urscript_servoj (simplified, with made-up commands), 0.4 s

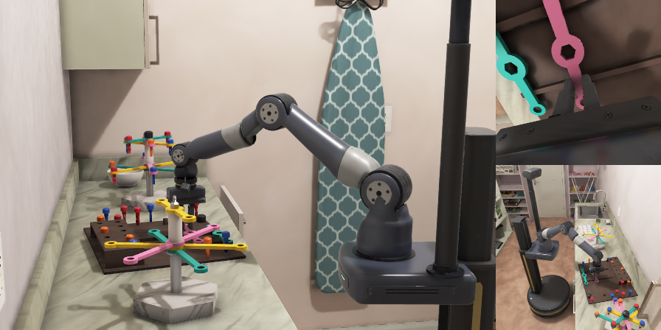R joints 28 65 46 0 69 41, 609 -293 48, 0 0 -100, 93 36 0, 15. Torso joints 594. Base. Camera 415 1727 633, 0 -98 -19, -100 0 0
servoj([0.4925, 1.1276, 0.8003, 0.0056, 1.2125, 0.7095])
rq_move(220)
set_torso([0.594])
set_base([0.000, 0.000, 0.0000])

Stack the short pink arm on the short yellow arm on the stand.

servoj([0.4487, 1.0066, 0.8305, 0.0050, 1.3043, 0.5208])
rq_move(255)
set_base([0.000, 0.000, 0.0001])
